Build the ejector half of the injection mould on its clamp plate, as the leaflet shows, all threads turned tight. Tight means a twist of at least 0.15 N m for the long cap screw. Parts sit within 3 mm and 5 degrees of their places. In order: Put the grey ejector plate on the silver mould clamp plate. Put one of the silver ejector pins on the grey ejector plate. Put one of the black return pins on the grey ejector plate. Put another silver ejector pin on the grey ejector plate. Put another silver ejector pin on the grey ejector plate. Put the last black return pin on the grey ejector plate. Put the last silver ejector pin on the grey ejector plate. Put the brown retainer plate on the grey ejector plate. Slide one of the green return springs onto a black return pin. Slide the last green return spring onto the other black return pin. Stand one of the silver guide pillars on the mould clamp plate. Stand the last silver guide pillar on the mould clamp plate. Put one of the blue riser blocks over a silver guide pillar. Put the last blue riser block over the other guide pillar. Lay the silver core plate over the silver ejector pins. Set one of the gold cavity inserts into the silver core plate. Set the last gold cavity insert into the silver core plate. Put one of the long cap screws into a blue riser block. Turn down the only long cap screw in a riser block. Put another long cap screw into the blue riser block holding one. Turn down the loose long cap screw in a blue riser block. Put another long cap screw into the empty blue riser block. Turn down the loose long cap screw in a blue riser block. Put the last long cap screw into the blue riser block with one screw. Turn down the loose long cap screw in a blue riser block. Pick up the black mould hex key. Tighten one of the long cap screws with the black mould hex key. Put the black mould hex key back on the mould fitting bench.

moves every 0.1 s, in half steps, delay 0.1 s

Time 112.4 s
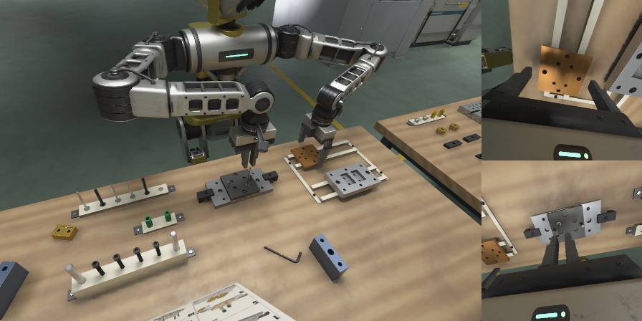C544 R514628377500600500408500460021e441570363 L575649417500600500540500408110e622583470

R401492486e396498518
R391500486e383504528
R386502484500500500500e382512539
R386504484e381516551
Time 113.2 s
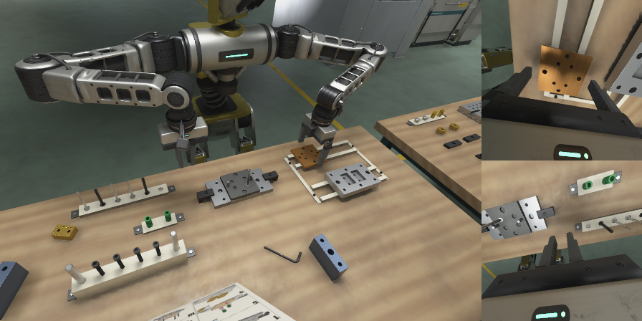C544 R472627371501600500408500460021e400575380 L575649417500600500540500408110e622583470

R395510485
R410520488
R433532490
R458536493
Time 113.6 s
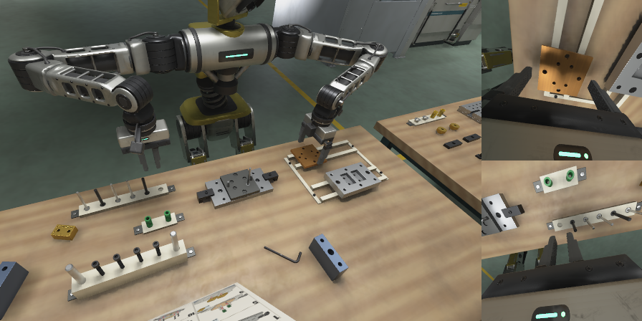C544 R448630368500600500408500460021e382580401 L575649417500600500540500408110e622583470

R479532496
R492520499
R499510498
R500502500
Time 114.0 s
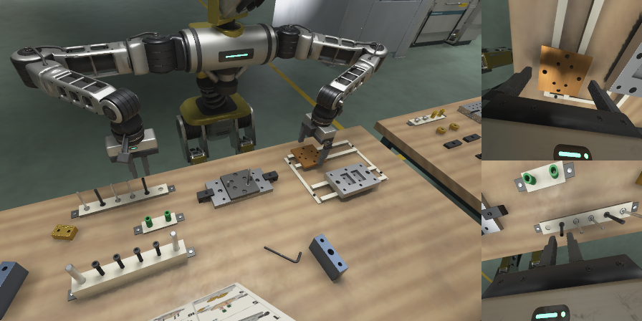C544 R444636367500600500408500460021e381581403 L575649417500600500540500408110e622583470

hold
hold
hold
R500512500
R500522500
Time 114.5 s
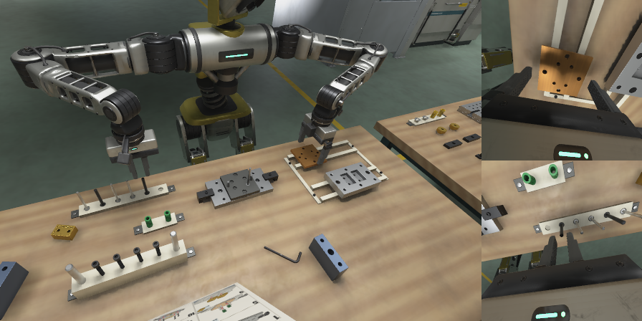C544 R444636367500600499408500460021e381581403 L575649417500600500540500408110e622583470

R500530500
R500532500
R500528500
R500520500
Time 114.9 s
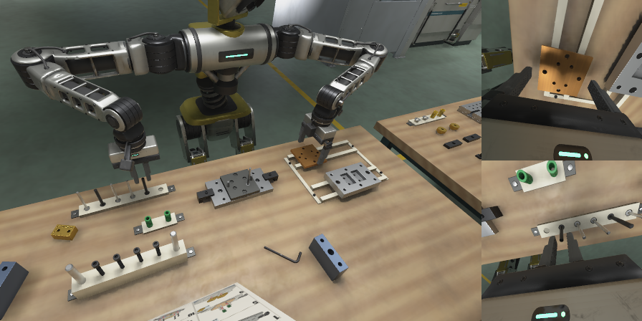C544 R444643367500600500408500460021e381581403 L575649417500600500540500408110e622583470

R500510500
R500504500500500500480
hold
hold
